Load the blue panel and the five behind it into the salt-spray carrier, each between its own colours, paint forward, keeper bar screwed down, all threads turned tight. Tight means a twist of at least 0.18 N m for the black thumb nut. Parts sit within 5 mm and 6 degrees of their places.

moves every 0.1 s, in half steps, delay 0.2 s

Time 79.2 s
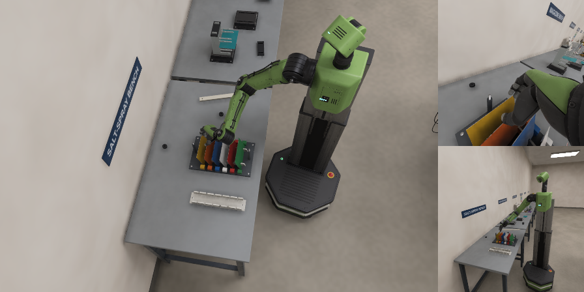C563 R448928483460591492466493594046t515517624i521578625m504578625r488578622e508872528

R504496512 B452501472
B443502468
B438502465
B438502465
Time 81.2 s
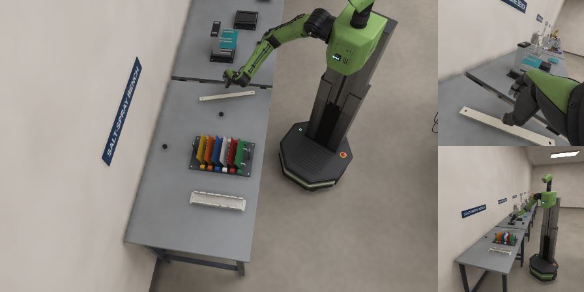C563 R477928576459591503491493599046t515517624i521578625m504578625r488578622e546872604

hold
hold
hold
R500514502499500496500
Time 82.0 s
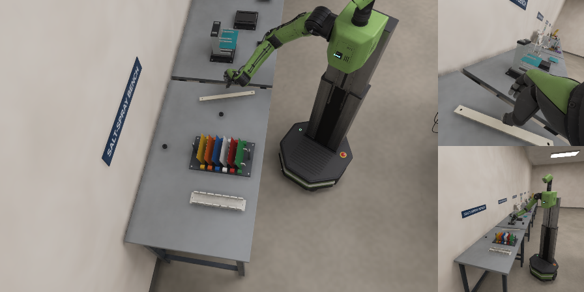C563 R477935577466594503491494599046t515517624i521578625m504578625r488578622e547875600

R493574493500500472500
R496562497501500474500
R496548499501500476500
R498534498500500482500
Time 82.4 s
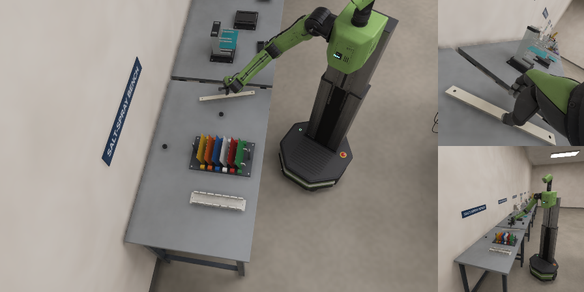C563 R477950576485599503490495599046t515517624i521578625m504578625r488578622e545879587

R500522498501500490500
R500510498499498496500
hold
R500498500500500500500
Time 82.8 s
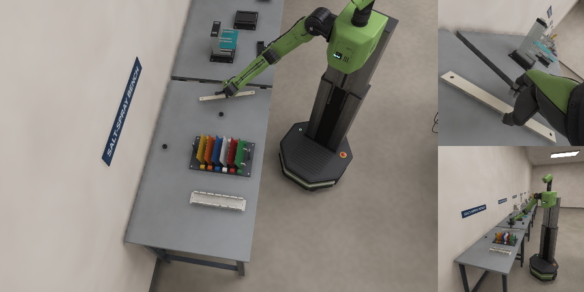C563 R476956575495600503489496599046t515517624i521578625m504578625r488578622e542879581

hold
hold
R502510502t500502500i500497500m500497500r500498500
R505520505498502500500t500505500i500498500m500499500r500496500
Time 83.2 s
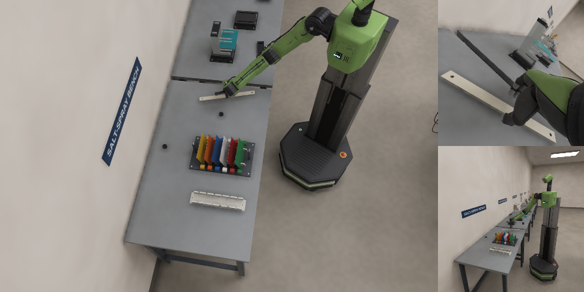C563 R476955575495600503489496599046t515517624i521578625m504578625r488578622e542879580

R505528505496502499500t500503500i500498500m500498500r500497500
R503528504t500505500i500498500r500498500
R500526502496500499500t501512498i500493499m500497500
R500522500t500503500i500496500m500496500r500495500
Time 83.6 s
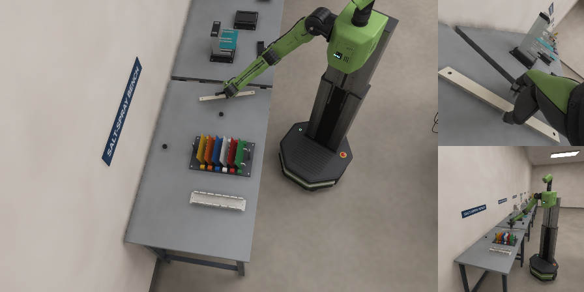C563 R477961576495600501490498600040t515521624i521575625m504575625r488575622e542879578

R500514500t500502501i500496501
Rt499500502i500497501m500496501r500495500
R500502500500500500500t500502500i500496500m500496500r500495500
Rt500505500i500494500m500496501r500495500
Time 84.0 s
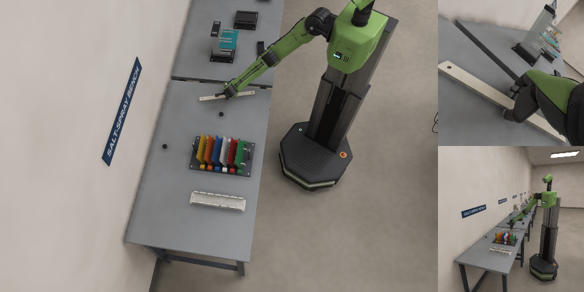C563 R477964576496600500490500600030t515526625i521570626m504571625r488570622e541879576

Rt500506500i500494500m500495500r500495500
Rt500499500i500497500m500495500r500499500
Ri500500499m500495500
Rt500507498i500495498m500499499r500498499
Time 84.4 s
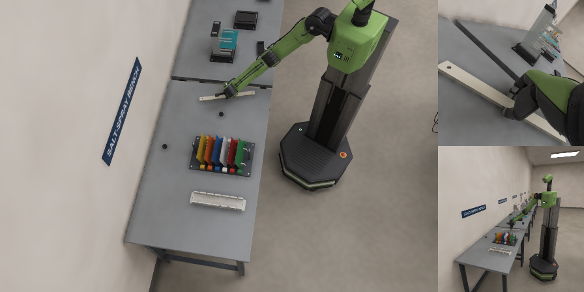C563 R477964576496600500490500600023t515528625i521566626m504566626r488566622e541879576

Rt501518496i500491498m500498499
Rt502526492i499487496m500496498r500497499
Rt503526491i499486496m500495498
Ri499485496m500494498
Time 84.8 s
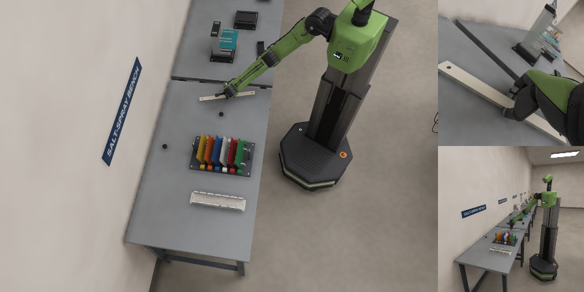C563 R477964576496600500490500600021t515529625i521564625m504565625r488565621e541879576

Rt502524492
R500498502i499485495r500496499
R500492500502500500500
R500482500
R501468496504498501500
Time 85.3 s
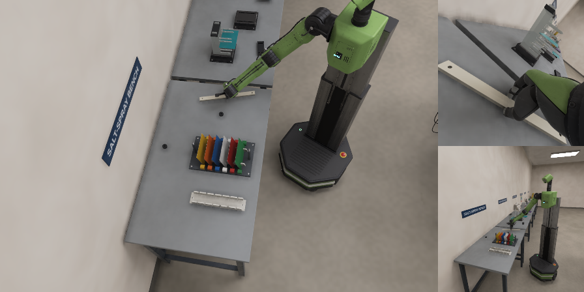C563 R477963576496600500490500600021t515529625i520564626m504565625r487565621e541879577

R503460494504496501500
R508458481502484500500
R514460466498472500500
R519466457496466499500
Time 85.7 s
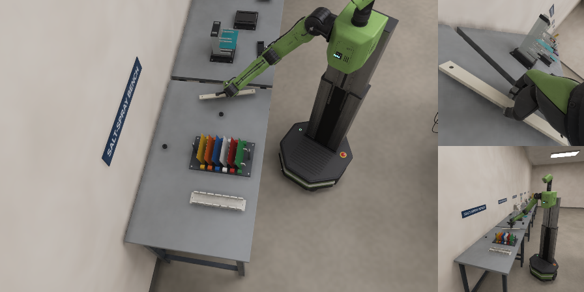C563 R478956575495600503485497599021t515529625i520564626m504565625r487564621e543879582

R520472453494462499500
R522476451492460499500
R522478451492460499500
R522480449492460499500
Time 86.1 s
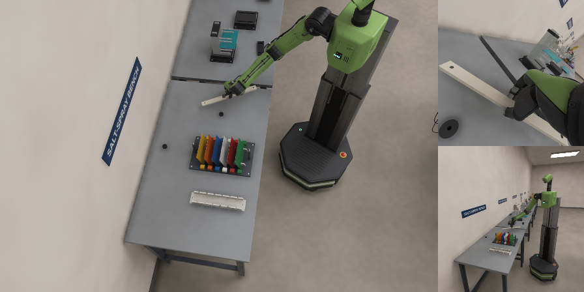C563 R482950565496600497460501591021t515529625i520564626m504565625r487564621e549880590

R522480449490460499500
R522480449490462501500
R522480449492462501500
R524480449492460501500
